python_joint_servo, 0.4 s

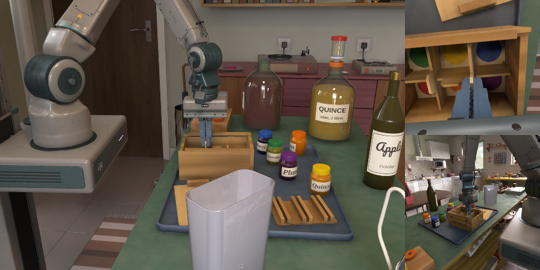R joints -57 37 -59 131 52 40 49, 426 50 90, 1 0 -100, -100 -1 -1, 2. Torso joints 515. Camera 478 -916 466, -6 94 -35, 100 6 -1
arm.servo_j([-0.994, 0.638, -1.029, 2.291, 0.911, 0.700, 0.857])
arm.gripper.move(0.002)
torso.move(0.515)

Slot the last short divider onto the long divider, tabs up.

arm.servo_j([-0.923, 0.683, -0.937, 2.295, 0.996, 0.648, 0.791])
arm.gripper.move(0.000)
